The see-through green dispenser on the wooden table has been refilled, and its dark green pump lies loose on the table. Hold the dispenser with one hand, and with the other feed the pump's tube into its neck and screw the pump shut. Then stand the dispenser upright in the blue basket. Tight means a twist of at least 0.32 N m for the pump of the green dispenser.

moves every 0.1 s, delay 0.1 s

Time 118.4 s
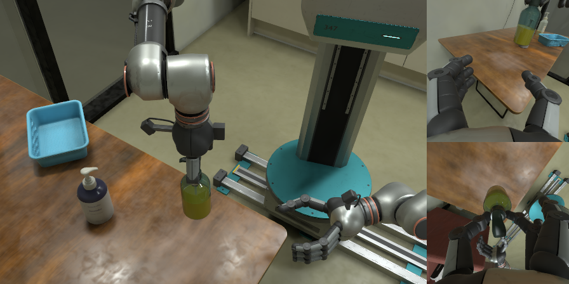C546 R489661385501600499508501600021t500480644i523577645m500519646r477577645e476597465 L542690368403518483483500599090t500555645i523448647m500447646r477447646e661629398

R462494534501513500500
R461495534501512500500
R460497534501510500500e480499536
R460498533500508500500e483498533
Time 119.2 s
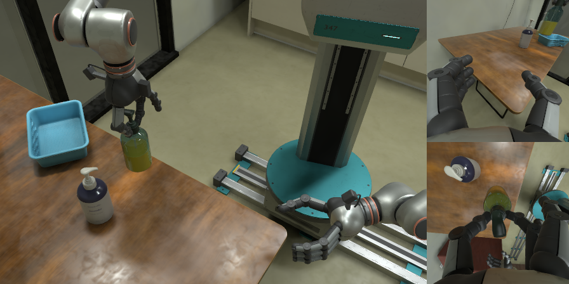C546 R453658415501600500538500593021t500480644i523577645m500519646r477577645e456597497 L542690368403517483483500599090t500555645i523448647m500447646r477447646e661629398

R460499532500507501500
R459500532501507500500
R459500531501507500500
R458500530500507501500
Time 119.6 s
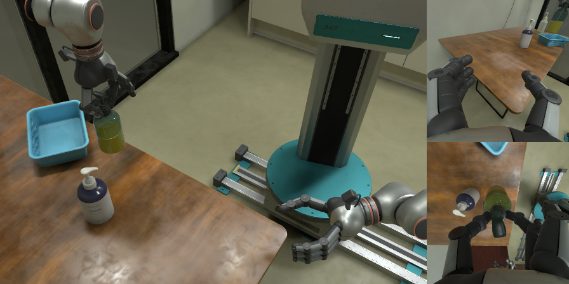C546 R435658430501600500548500588021t500480644i523577645m500519646r477577645e452600510 L542690368403517483483500599090t500555645i523448647m500447646r477447646e661629398

R457500529500507501500e497503517
R457501529500507500500e498501512
R457501528500506500500
R456502528501506501500
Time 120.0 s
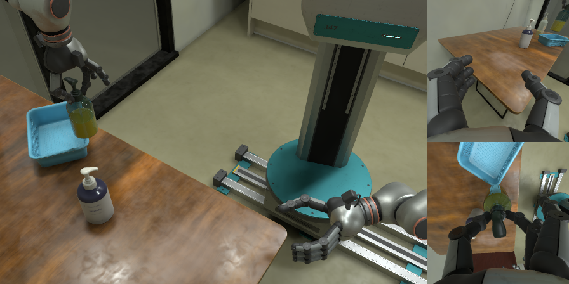C546 R415658443501600499557500582021t500480644i523577645m500519646r477577645e450602518 L542690368403517483483500599090t500555645i523448647m500447646r477447646e661629398

R457502528501507501500
R458502528500507501500
R463505524500506501500
R470511519500505501500
